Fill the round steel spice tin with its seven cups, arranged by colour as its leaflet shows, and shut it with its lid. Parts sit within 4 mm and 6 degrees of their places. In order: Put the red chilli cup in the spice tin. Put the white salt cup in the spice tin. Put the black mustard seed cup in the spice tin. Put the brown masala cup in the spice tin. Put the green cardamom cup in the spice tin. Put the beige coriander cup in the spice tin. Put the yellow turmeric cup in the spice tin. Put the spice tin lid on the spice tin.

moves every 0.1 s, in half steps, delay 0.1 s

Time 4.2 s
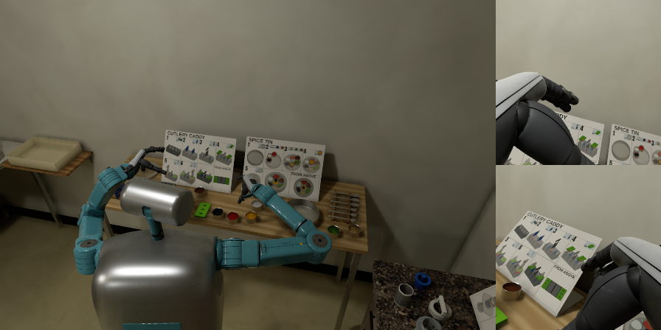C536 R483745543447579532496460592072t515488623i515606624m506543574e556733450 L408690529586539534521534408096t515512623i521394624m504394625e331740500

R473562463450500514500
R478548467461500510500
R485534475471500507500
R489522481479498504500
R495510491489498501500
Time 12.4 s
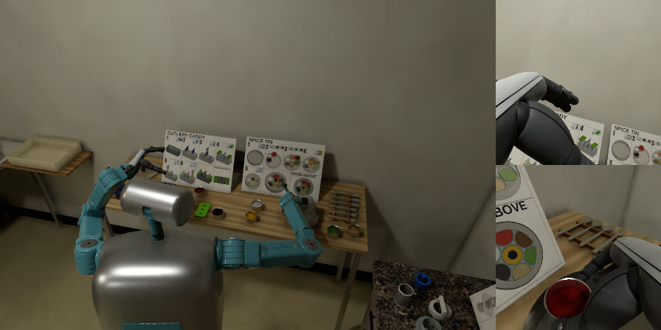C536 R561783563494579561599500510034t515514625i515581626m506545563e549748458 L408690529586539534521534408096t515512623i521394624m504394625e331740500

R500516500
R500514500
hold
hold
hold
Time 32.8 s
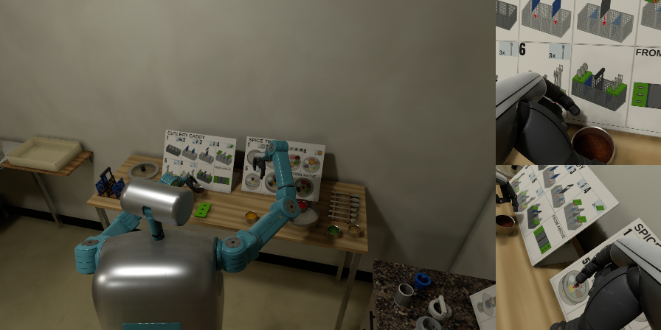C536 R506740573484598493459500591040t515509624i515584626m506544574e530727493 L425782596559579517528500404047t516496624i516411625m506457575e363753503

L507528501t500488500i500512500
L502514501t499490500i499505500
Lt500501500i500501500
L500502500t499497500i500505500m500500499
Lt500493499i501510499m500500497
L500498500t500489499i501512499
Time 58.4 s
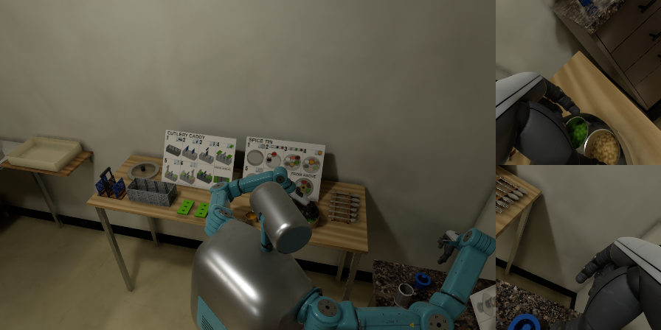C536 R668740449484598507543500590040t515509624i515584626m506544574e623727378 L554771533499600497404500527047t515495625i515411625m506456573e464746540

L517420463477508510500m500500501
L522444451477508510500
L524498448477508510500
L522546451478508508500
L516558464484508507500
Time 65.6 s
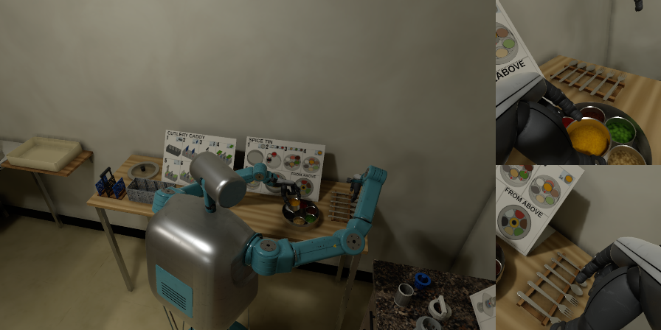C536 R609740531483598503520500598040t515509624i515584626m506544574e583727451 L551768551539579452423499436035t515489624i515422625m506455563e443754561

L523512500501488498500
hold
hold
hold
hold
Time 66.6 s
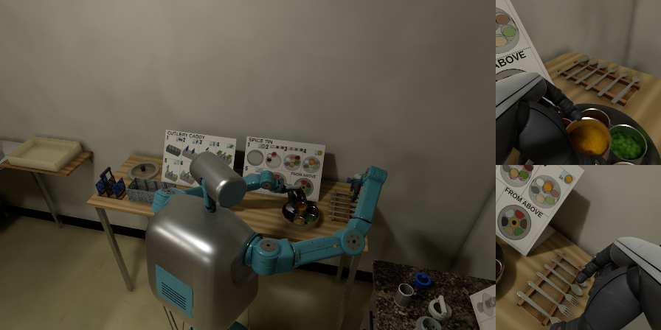C536 R609740531483598503520500598040t515509624i515584626m506544574e583727451 L557775551544579457430500428035t515489624i515422625m506455563e448756557

L499528502
L500526500e496504499
L500524500
L500518500
L500516500
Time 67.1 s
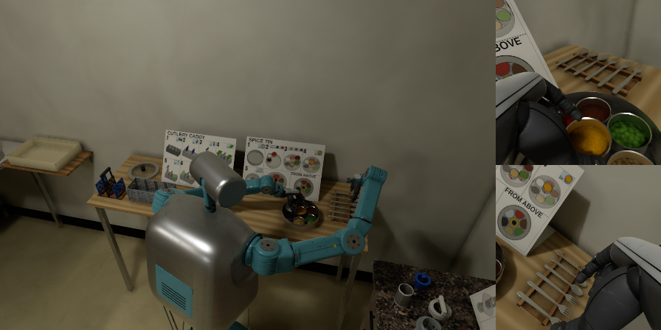C536 R609740531483598503520500598040t515509624i515584626m506544574e583727451 L557782551544579457430500428035t515489624i515422625m506455563e447759556

L500508500
hold
hold
Lt500494500i500506500
Lt499500500i500500501
Lt500501500i500499500
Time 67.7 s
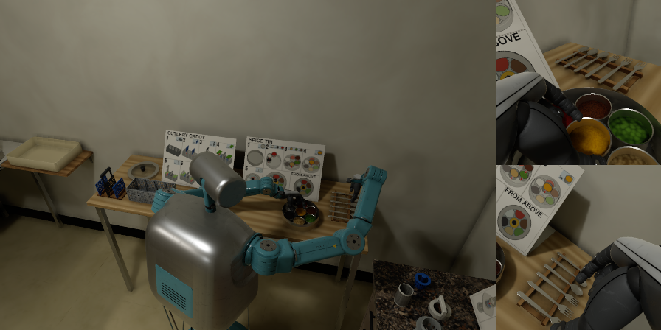C536 R609740531483598503520500598040t515509624i515584626m506544574e583727451 L557784551544579457430500428036t516489624i515422626m506455563e447760556

Lt500502500i500499500
Lt500502500i500498499
Lt500502500
Lt500502500i500498500
Lt500502500
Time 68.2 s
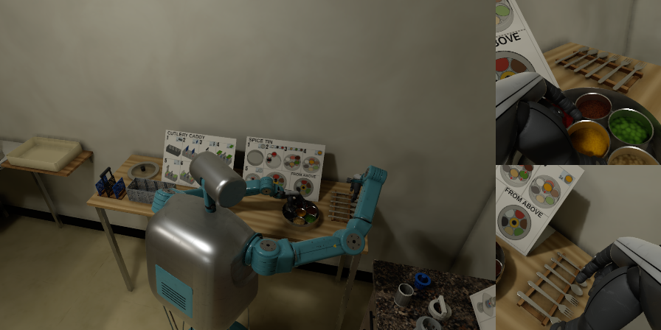C536 R609740531483598503519500598040t515509624i515584626m506544574e583727451 L557784551544579457430500428039t516491624i515419625m506455563e447760556

L500488500t500502500i500499500
L500466500t500502500i500499500
L491444505500496500500t500495500i500503500m500501512
L470436515500488500500
L447438527500478500500
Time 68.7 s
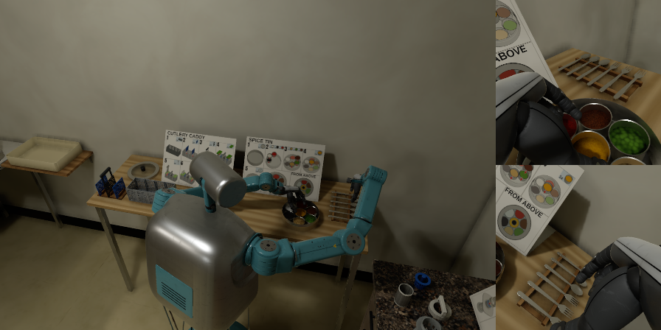C536 R609740531483598503520500598040t515509624i515584626m506544574e583727451 L556775552545579458432500427038t516491625i515420626m507457569e447757557

L427448536500470500500t500496500
L415456542499464502500t500499500i500502500e442496530
L411458544499462502500t499496499i500506499m500500498
L410458545500462500500t499500500i500501500m500500499
L408462544500462500500t500499500i500498500
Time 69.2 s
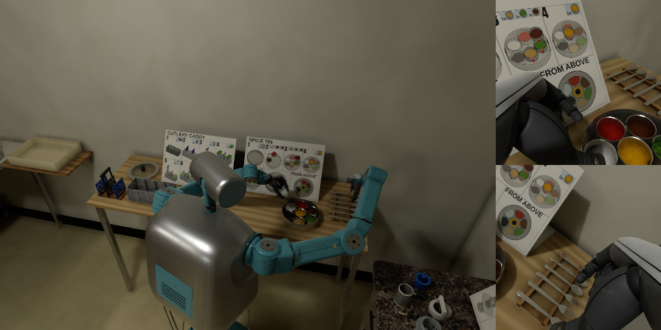C536 R609740531483598503519500598040t515509624i515584626m506544574e583727451 L536762563556579473457500410030t515485624i515425625m506456574e434756564

L407464545500462503500m500500501
L407468545500464503500t500499500e446484518
L404472546499464502500
L403476547499464502500
L401482546499466502500
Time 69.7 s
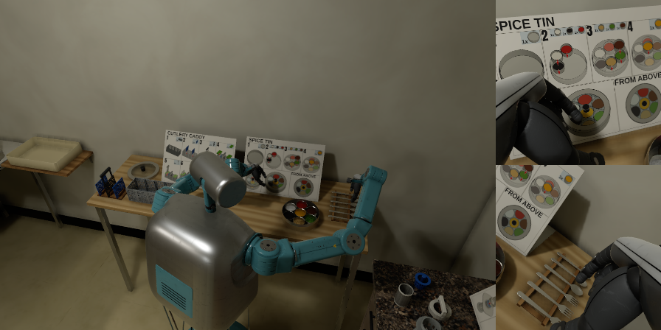C536 R609740531483598503519500598040t515509624i515584626m506544574e583727451 L510753575562579494490500401031t515485624i515422625m506456574e419754569

L401486546499468502500
L401490546500468503500e431486503
L401492546502468501500e428484501
L401494546500468500500e426484497
L400496545499468502500e425486491
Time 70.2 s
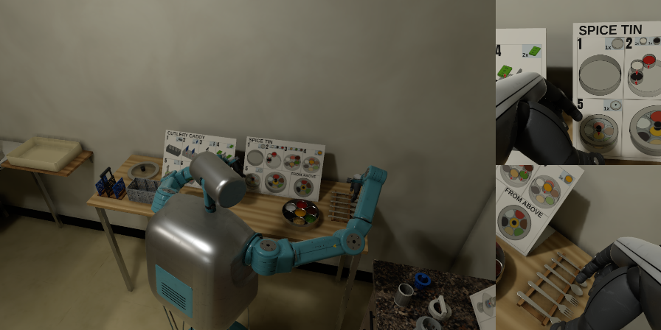C536 R609740531483598503519500598040t515509624i515584626m506544574e583727451 L484749588561579512519500402031t515485624i515422625m506456574e401751570

L401496543499468502500e424482485
L399498542499468502500
L399498539502470501500
L399498539502470501500
L399500536499470502500
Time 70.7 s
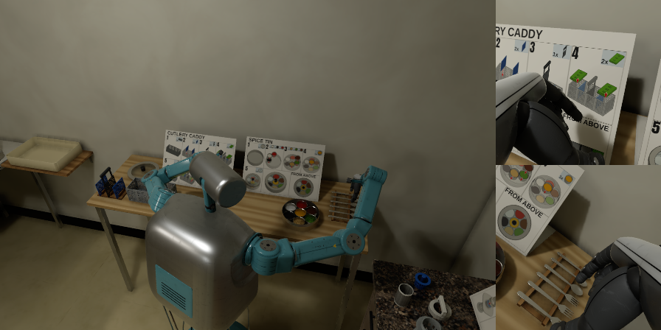C536 R609740531483598503519500598040t515509624i515584626m506544574e583727451 L457748600555579529546500411031t515485624i515422625m506456574e380746565

L397502535499468502500
L396502534500468500500e423438458
L397502532500468500500e418414452
L395502531502470501500
L396504529502470501500
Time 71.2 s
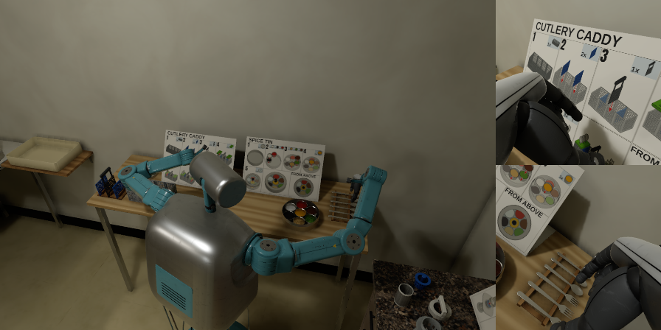C536 R609740531483598503519500598040t515509624i515584626m506544574e583727451 L429749609544579543570500428031t515485624i515422625m506456574e359732554

L398506528499470502500
L395508528499468502500
L395512531500468500500
L397514532500468500500
L398518534500466500500
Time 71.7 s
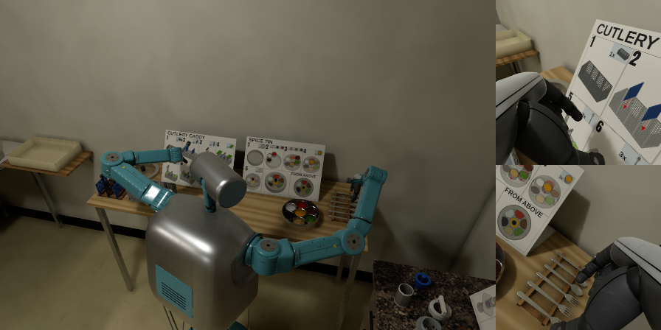C536 R609740531483598503520500598040t515509624i515584626m506544574e583727451 L401751618530579554587500451031t515485624i515422625m506456574e350703540

L400522535500466500500
L401528536499466502500
L403530537500466503500
L407534538502466501500
L409536540500466500500
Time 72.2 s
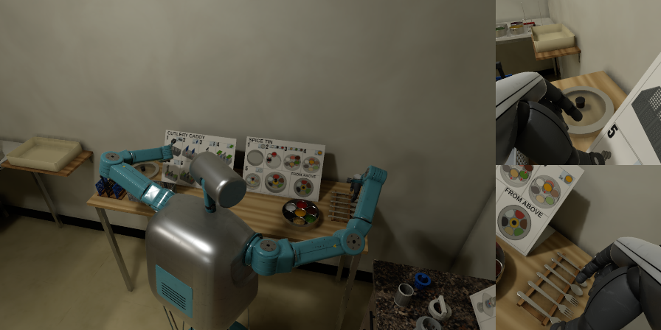C536 R609740531483598503520500598040t515509624i515584626m506544574e583727451 L373758627512579560598500480031t515485624i515422625m506456574e349701538

L409538542500464500500
L411542544502464501500
L412544545500464503500
L414542543500464503500
L424538536500470500500
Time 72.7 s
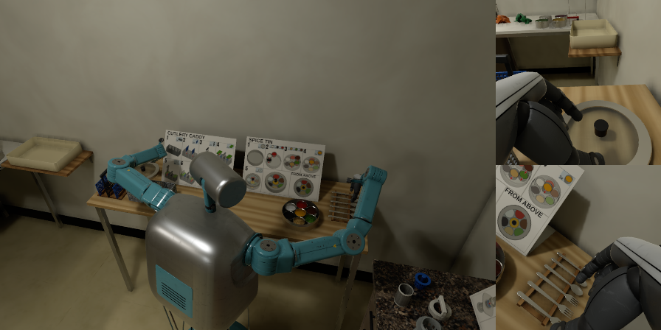C536 R609740531483598503520500598040t515509624i515584626m506544574e583727451 L348769639493579561599500512031t515485624i515422625m506456574e351714546

L442530528500476500500
L465520518502484501500
L487510507
hold
L502498501
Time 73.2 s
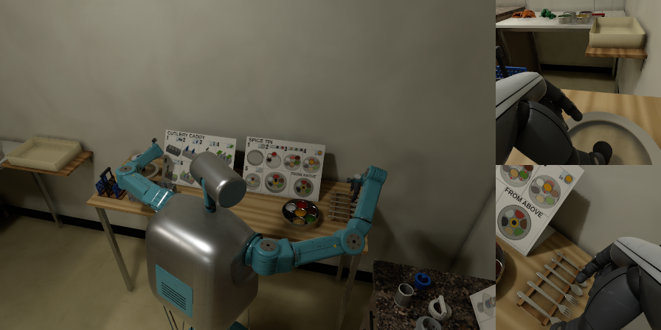C536 R609740531483598503519500598040t515509624i515584626m506544574e583727451 L337774644483579559596500527031t515485624i515422625m506456574e356729551

hold
hold
L498522512
L497542523t500497500i500503500
L495554529t500495500i500505500
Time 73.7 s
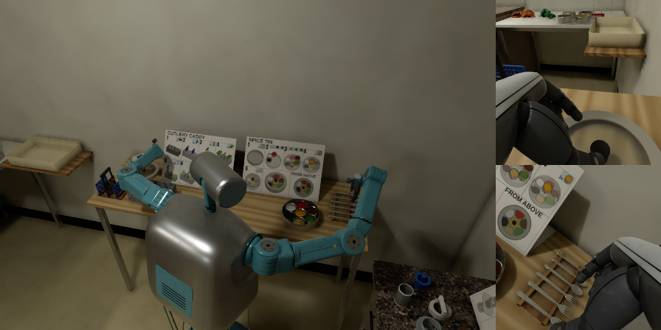C536 R609740530483598503520500598040t515509624i515584626m506544574e583727451 L337777645483579560596500527031t515485624i515422625m506456574e357730552

L496550527500500500500t500492500i500507500
L497540516t500489500i500511500
L499528507t500489500i500512500
L499514502t500490500i500511500
L500506500t500499500i500502500
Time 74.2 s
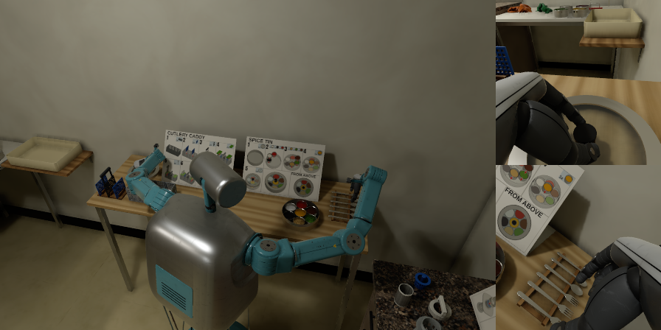C536 R609740531483598503519500598040t515509624i515584626m506544574e583727451 L336788650484579559596500527012t515473625i515434626m507456574e364740557

Lt500494498i501509497m500500498
Lt501484494i503517493m500500497
Lt502478492i504522491m500500497
Lm500500497
L500496500t501477493i503522492m500500497
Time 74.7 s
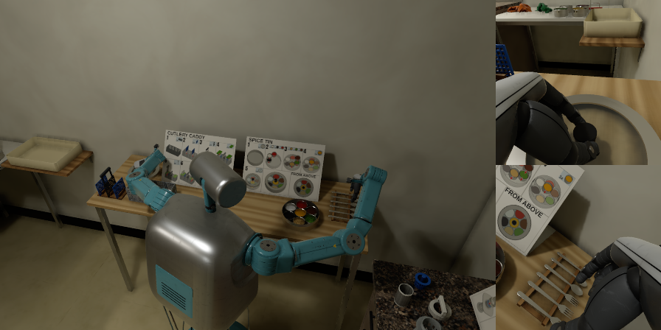C536 R609740531483598503520500598040t515509624i515584626m506544574e583727451 L336788650484579559596500527010t516472624i516437625m507456571e364741557

L501474498t501478493m500500497
L504448495m500500497
L517422483500500500500
L531406468m500500497
L538398459
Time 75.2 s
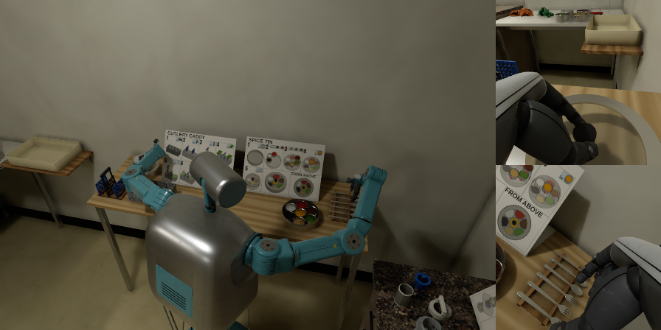C536 R609740531483598503520500598040t515509624i515584626m506544574e583727451 L338776648483579559596500527010t515472624i515436625m507456567e361736555

L541398456t503478493m500500497
L541400456
L541400456
L546404455498502499500m500499499
L553408453498506499500
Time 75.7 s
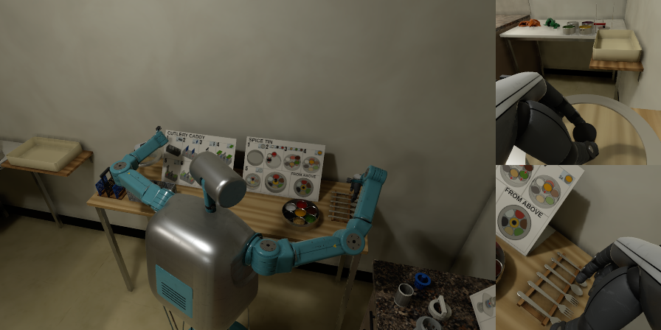C536 R609740531483598503520500598040t515509624i515584626m506544574e583727451 L349749636483579559596500527010t515472624i515436625m507456564e353721549

L566420450500512500500
L576434448500518500500
L588456448498526499500
L596474449498532499500
L600494452498536499500
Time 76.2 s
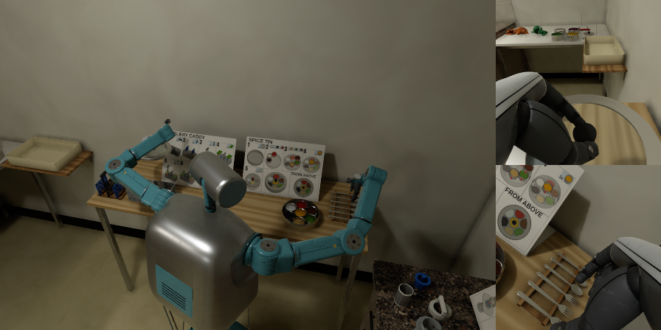C536 R609740531483598503520500598040t515509624i515584626m506544574e583727451 L369732623493579561599500511011t515472624i515437625m507455563e351715546

L602510456498538499500
L602518459498538499500
L602522459498540499500
L604524461500540497500
L604524461500542497500
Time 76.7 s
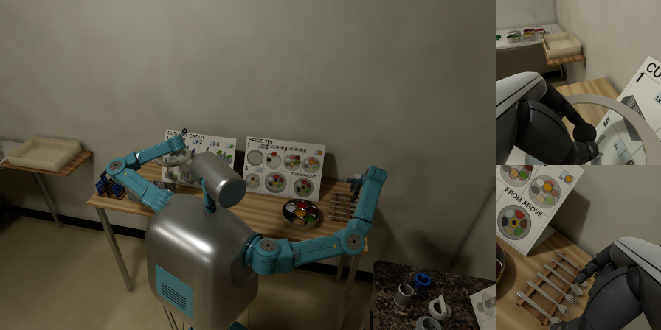C536 R609740531483598503519500598040t515509624i515584626m506544574e583727451 L397736612514579560597501477011t515472624i515437625m507455563e352717547

L603524462500542500500e528538533
L601522461500540500500e532526534
L603522462498540499500e538524536
L603524462498540499500e542530537
L601524461498540499500e552534537
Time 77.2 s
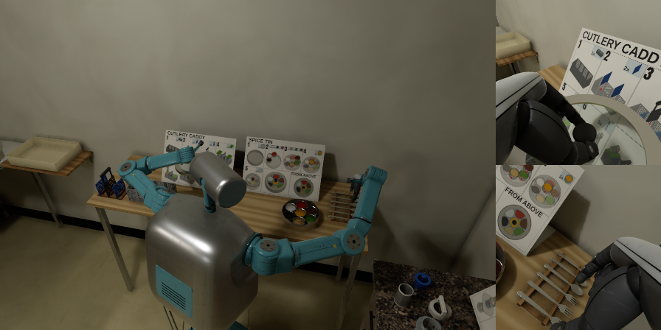C536 R609740531483598503520500598040t515509624i515584626m506544574e583727451 L425742601535579550582500443011t515472624i515437625m507455563e360726556

L601522461500540500500e552536537
L601522464501540498500
L601522464498540499500
L600524462498540499500
L600522462500538500500
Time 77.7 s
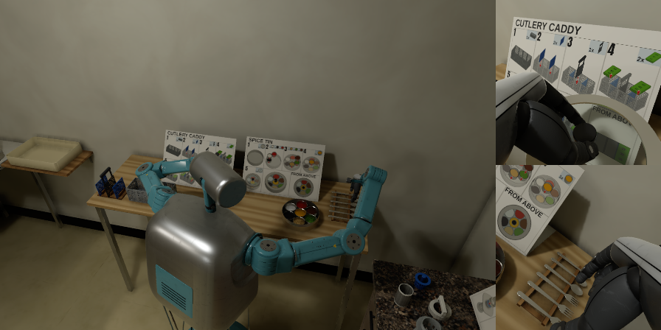C536 R609740531483598503520500598040t515509624i515584626m506544574e583727451 L453748591551579534556500417011t515472624i515437625m507455563e375736565

L601522464501538498500
L601522464500540497500e558524514
L603522462498540499500e560520512
L601522464500540500500e561520508
L601522464500540500500e560522505
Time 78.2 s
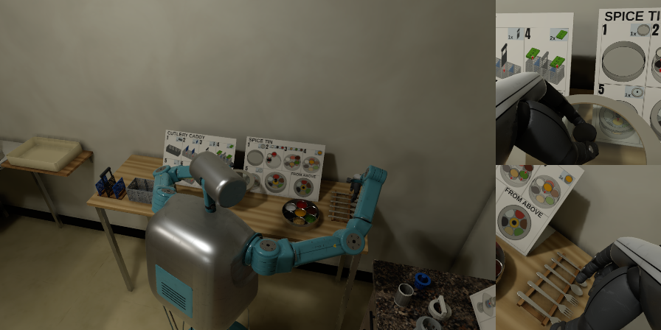C536 R609740531483598503520500598040t515509624i515584626m506544574e583727451 L480755580559579514523500403011t515472624i515437625m507455563e392744571

L601522464500540497500e557520502
L603522462500540497500e558518501
L603522465498538499500e561516498
L603522465500538500500e562514496
L604522463501540498500e562512493
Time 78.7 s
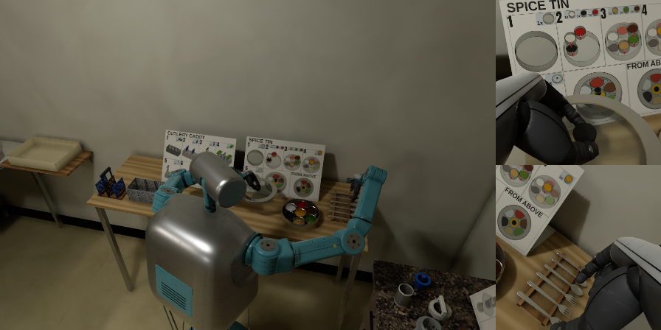C536 R609740531483598503520500598040t515509624i515584626m506544574e583727451 L508761570560579492487499401011t515472624i515437625m507455563e409749571

L604522463500540497500e563508492
L603522465498540499500e566506489
L603522465498538499500e568502486
L604522466500538497500e572498481
L604522466500538497500e574494478
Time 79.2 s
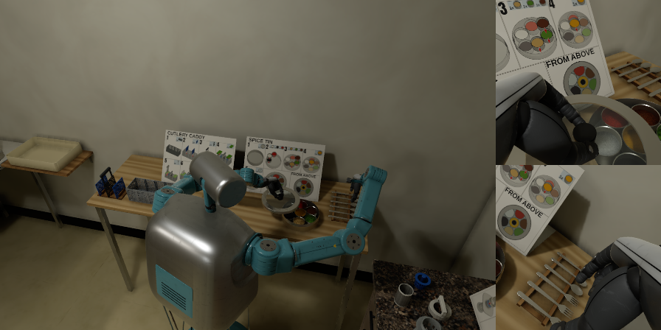C536 R609740531483598503520500598040t515509624i515584626m506544574e583727451 L536767559554579470453499412011t515472624i515437625m507455563e428750569

L599520467500538497500
L581516473498530499500
L559512481500520500500
L530504491501510498500t504477492
hold
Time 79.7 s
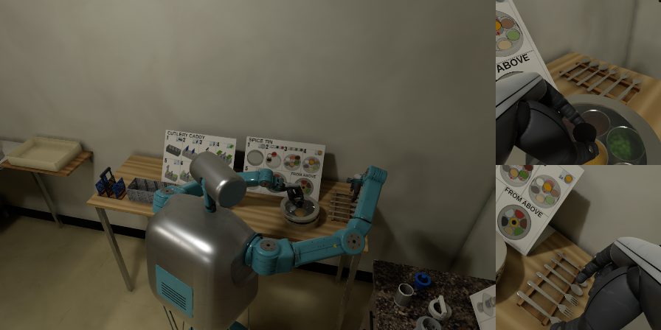C536 R609740531483598503520500598040t515509624i515584626m506544574e583727451 L557772551544579457430499428011t515472624i515437625m507455563e446748562

L500500503498500499500
hold
hold
hold
hold
L498508499501500498500
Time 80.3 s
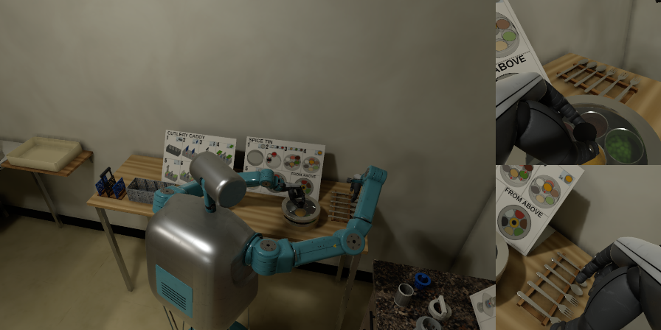C536 R609740531483598503520500598040t515509624i515584626m506544574e583727451 L557772551544579457430500429011t516471624i515436625m507455563e447748562

L498518496
L498520496
L500518500
L500518500
L500516500
